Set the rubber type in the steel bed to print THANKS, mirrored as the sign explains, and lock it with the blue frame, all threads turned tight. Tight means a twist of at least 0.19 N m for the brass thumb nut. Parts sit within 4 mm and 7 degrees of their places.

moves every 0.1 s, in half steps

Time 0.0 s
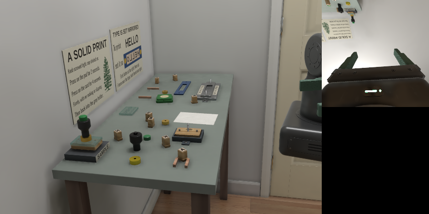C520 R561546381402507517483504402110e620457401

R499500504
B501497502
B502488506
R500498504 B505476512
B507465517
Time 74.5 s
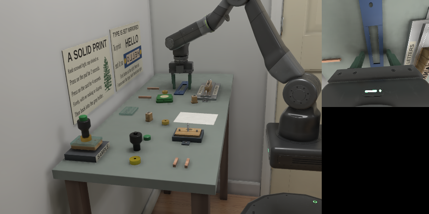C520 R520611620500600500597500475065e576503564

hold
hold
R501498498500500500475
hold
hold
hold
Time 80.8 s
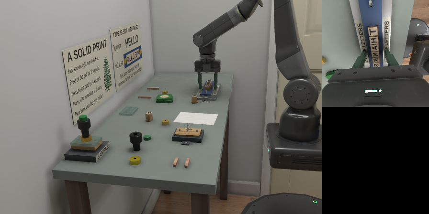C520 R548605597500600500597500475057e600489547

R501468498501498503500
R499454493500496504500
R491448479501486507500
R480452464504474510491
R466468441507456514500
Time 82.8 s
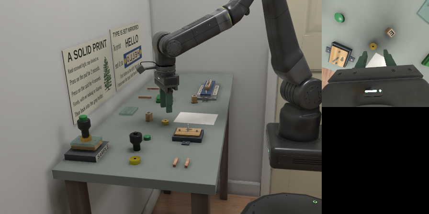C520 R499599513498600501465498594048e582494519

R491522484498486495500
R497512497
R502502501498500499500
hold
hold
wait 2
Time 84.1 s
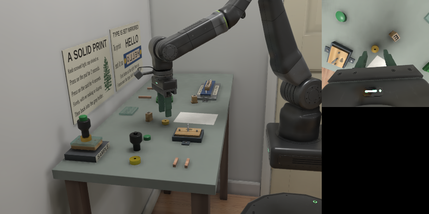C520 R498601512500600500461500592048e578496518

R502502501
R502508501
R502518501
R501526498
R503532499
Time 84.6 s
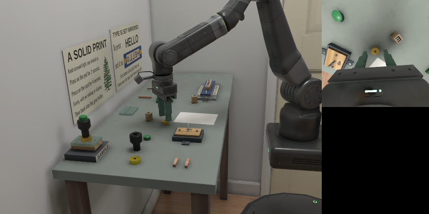C520 R498606512500600500461500592048e576498518

R502532501
R502520501
R502510501
hold
hold
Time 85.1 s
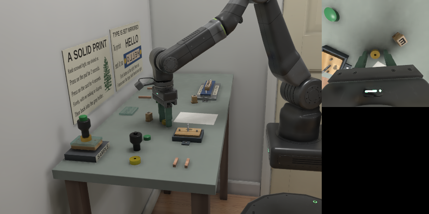C520 R498611512500600500461500592048e574499517

R502498501500500500473
hold
hold
hold
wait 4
R502492501
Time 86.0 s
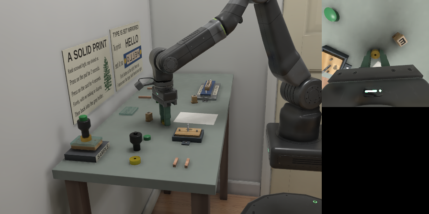C520 R498611512500600500461500592025e574499517

R502484501
R503468503501498503500
R507450509502494505500
R518436525501482509500
R532436543502468512500
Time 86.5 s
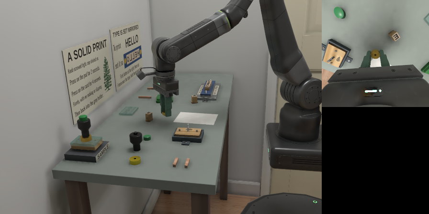C520 R500600515496600501455498589025e581495519

R547448566507452516500
R557466583509438516500
R566482593512428513500
R569494597515424510500
R569498597516424504500
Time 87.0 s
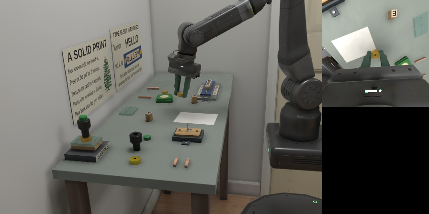C520 R515592537482598502414483548025e604486529

R568500599515424500500
R568500599513424494500
R568500599513424490500
R565500595510426485500
R563502590507430481500
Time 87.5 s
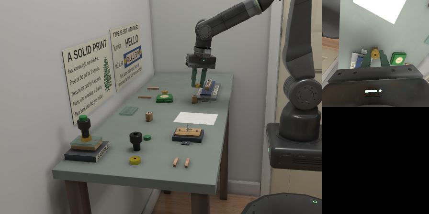C520 R534592564487599501404487477025e614485534

R553510577505440483500
R541520559502452484500
R524526536502470486500
R512526518501486492500
R506518507501494496500
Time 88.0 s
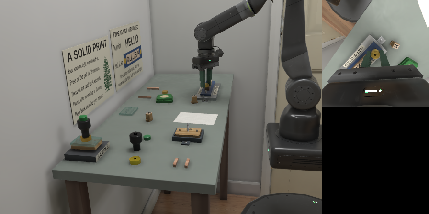C520 R543598578499600500418499442025e608486538

R502510501
hold
hold
R500500500
hold
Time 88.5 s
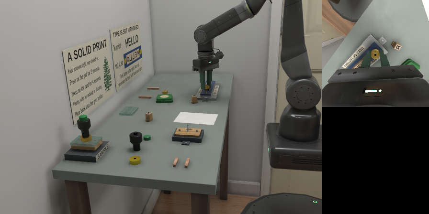C520 R543599579500600500419500442025e607486539

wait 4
R501498498
hold
R501500498
hold
hold
hold
R500500500
R498504499
R500508500
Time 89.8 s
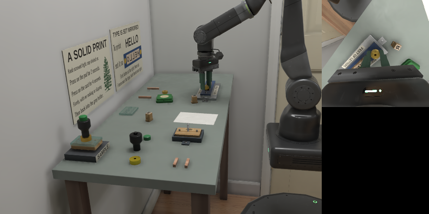C520 R543600578500600500419500442025e606486539

R500510500
R500510500
R500510500
R500508500
R500504500
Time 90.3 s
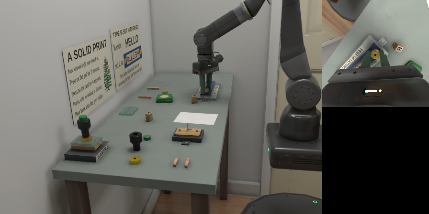C520 R543603579500600500419500442025e604487539

R498502499
R498500499
hold
hold
R498500499499508502500
R498500499499520502500
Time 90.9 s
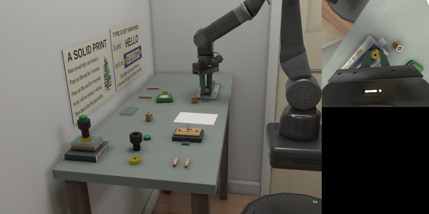C520 R543603579500600500416500445025e604487540

R498500499500544500500
R498500499499570502500
R500500500499588502500
R500500500500598500500
R500500500500602500500
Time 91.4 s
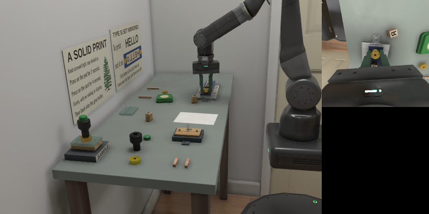C520 R543603579501600500402500518025e604487540

R500500500499602502500
R500500500499602502500
R500500500500602500500
R500500500500602500500
R501500498502602501500
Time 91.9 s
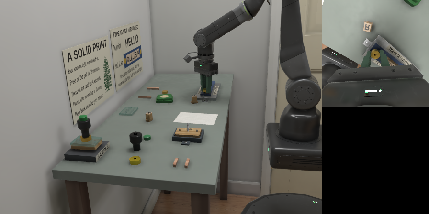C520 R543603579500600500451500587025e604487540

R501500498502602501500
R501500498500602500500
R501500498500602500500
R501500498500602500500
R501500498500602500500
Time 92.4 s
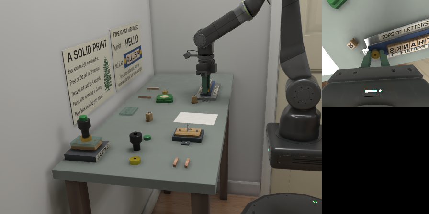C520 R543603578500600500553500585025e604487540

R501500498500602500500
R499500497500600500500
R499500497500600500500
R499500497500602500500
R499500497500602500500
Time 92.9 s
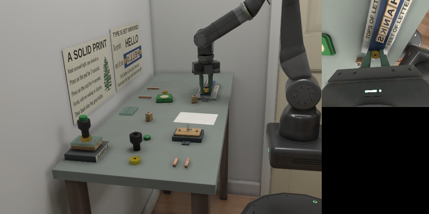C520 R543603578500600500600500504025e604487540

R499500497500602500500
R499500497500602500500
R499500497500602500500
R499500497500602500500
R498500499500602500500
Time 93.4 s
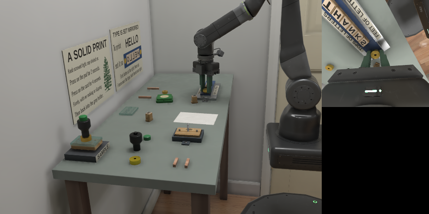C520 R543603578500600500559500419025e604487540

R498500499500600500500
R498500499500592500500
R498500499500580500510
R498500499500554500500
R498500499500528500500
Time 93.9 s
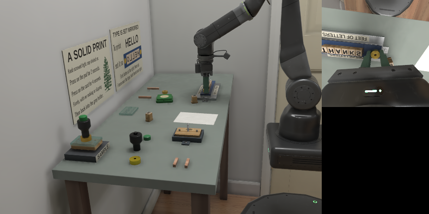C520 R543603578500600500492500400025e604487540

R498500499500512500500
hold
hold
hold
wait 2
R501500498500492500500
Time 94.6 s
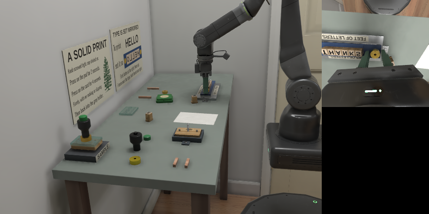C520 R543603578500600500489500401035e604487540

R501500498500482500500
R501498498500456500500
R500498500500430500500
R502498501500414500500
R502500501500404500500
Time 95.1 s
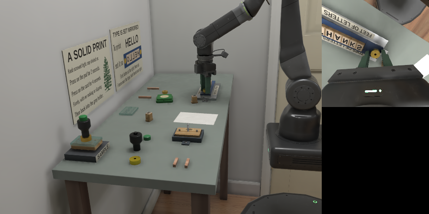C520 R543603578500600500530500405035e604487540

R501500498500398500500
R501500498500398500500
R502498501500398500500
R502498501500398500500
R500500500500398500500
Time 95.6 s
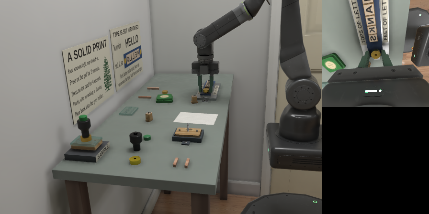C520 R543603578500600500598500480035e604487540

R501500498500398500500
R501500498500398500500
R501498498500398500500
R500498500500400500500
R502500501500400500500
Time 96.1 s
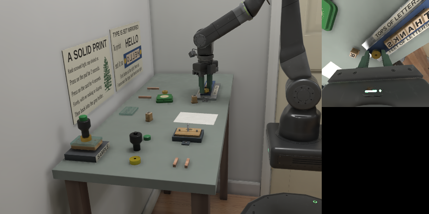C520 R543603578500600500578500563035e604487540

R502500501500398500500
R500500500500398500500
R501498498500398500500
R501498498500398500500
R503500499500398500500
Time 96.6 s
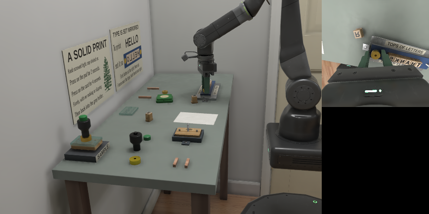C520 R543603578500600500482500598035e604487540

R502500501502398501500
R500498500502398501500
R501498498500398500500
R501500498500398500500
R502500501500400500500
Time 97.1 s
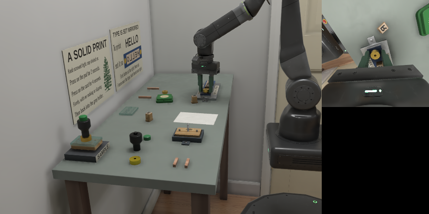C520 R543603578500600500408500539035e604487540

R502500501500400500500
R500500500500398500500
R501498498500398500500
R503498499500400500500
R502498501500408500500
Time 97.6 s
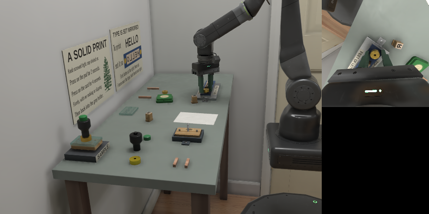C520 R543603578500600500411500455035e604487540

R500500500500420500486
R500500500500446500500
R501500498500472500500
R503498499499488502500
R501498498
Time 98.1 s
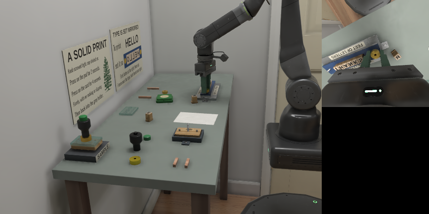C520 R543603579500600500447500415026e604487540

hold
R501498498500502500493
R501498498500502500504
R501498498500500500500
hold
hold
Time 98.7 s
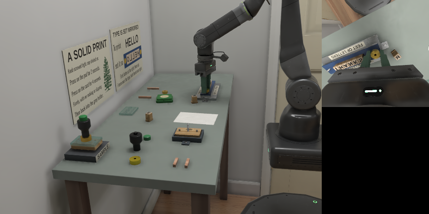C520 R543603579500600500447500415026e604487540

R501498498500508500500
R501498498500520500500
R501500498500544500500
R501500498500568500500
R501500498500588500500
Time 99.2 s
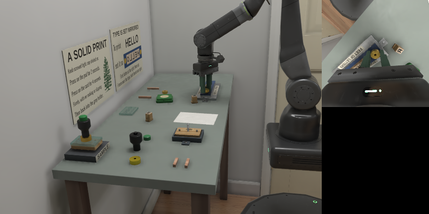C520 R543603579500600500418500443026e604487540

R501500498500600500500
R501500498500602500500
R499500497500602500500
R499500497500604500500
R499500497500600500500
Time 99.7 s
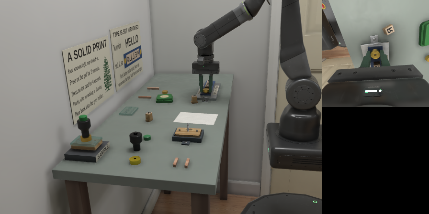C520 R543603579500600500407500535026e604487540

R499500497500574500500
R499500497500548500500
R499498497500538500500
R499498497500536500500
R499498497500534500500
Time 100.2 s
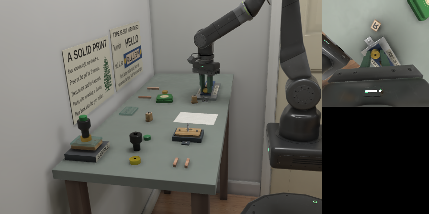C520 R543603579500600500431500572026e604487540

R499498497500540500500
R499500497500564500500
R499500497500584500500
R499500497500572500500
R498498499500548500500
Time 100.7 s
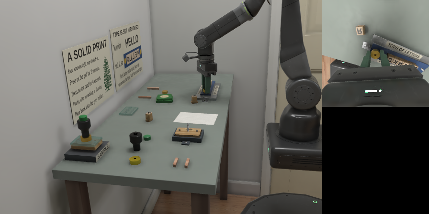C520 R543603579500600500482500598026e604487540

R498498499500538500500
R498498499500536500500
R498498499500534500500
R498498499500538500500
R498498499500564500500
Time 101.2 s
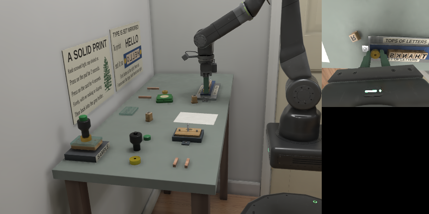C520 R543603578500600500519500598026e604487540

R498500499500590500500
R498500499500600500500
R498500499500602500500
R498500499500604500500
R498500499500604500500
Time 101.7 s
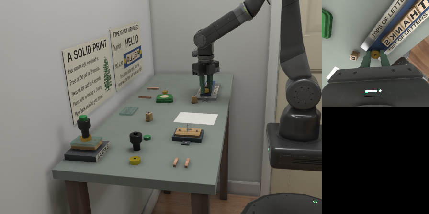C520 R543603578500600500591500542026e604487540

R498500499500604500500
R498500499500604500500
R500500500500604500500
R500500500500602500500
R500500500500602500500
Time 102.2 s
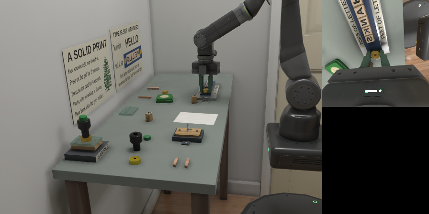C520 R543603578500600500585500448026e604487540

R500500500500602500500
R500500500500602500500
R500500500500600500500
R500500500500592500500
R500498500500580500510
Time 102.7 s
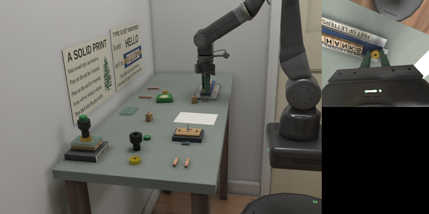C520 R543603578500600500509500400026e604487540

R501500498500554500508
R501500498500528500500
R501498498500512500500
hold
hold
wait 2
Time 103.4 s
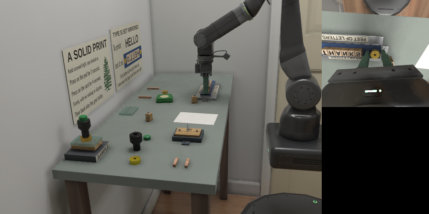C520 R543603578500600500489500401034e604487540

hold
R502500501500492500500
R502500501500482500500
R500500500500456500500
R500500500500430500500
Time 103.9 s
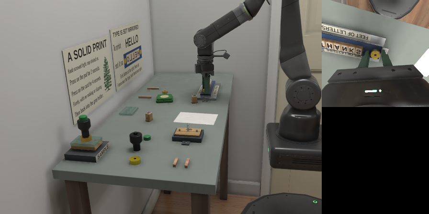C520 R543603578500600500514500401034e604487540

R501500498500414500500
R501498498500404500500
R500498500500398500500
R500500500500398500500
R502500501500398500500
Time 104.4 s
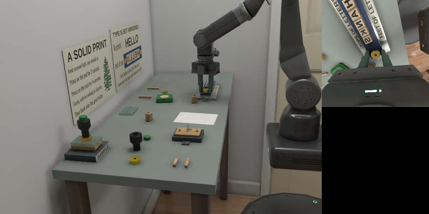C520 R543604578500600500588500453034e604487540

R503498499500398500500
R501498498500398500500
R500500500500398500500
R500500500500398500500
R501500498500400500500
